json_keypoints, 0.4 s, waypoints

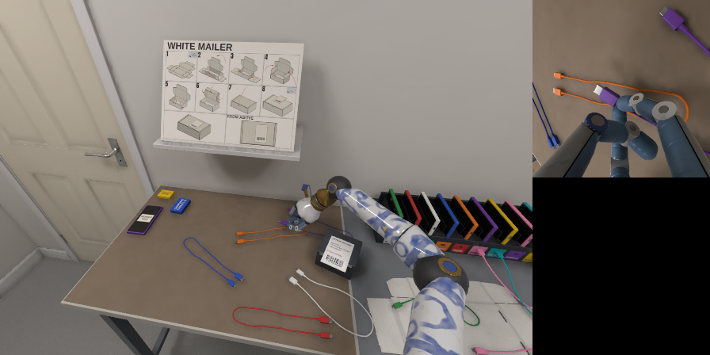R 649 181 47, 9 55 -83, -14 -82 -56, 10, tips 0 27 101, 6 -1 143, -6 0 143. Base. Camera 26 166 717, 79 13 -60, 17 -99 0
{"arm": {"points": [638.6, 114.2, 146.0, 651.4, 193.2, 55.2, 647.2, 168.4, 38.2], "thumb": [0.0, 27.4, 100.8], "index": [6.5, -0.5, 143.2], "middle": [-5.6, 0.2, 143.4]}, "base": [0.0, 0.0, 0.000]}

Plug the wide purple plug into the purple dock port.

{"arm": {"points": [604.8, 113.7, 184.8, 622.6, 188.8, 92.3, 619.3, 172.7, 80.8], "thumb": [0.0, 27.5, 100.8], "index": [-2.1, -1.3, 138.6], "middle": [1.8, -1.5, 140.4]}, "base": [0.1, 0.0, 0.000]}
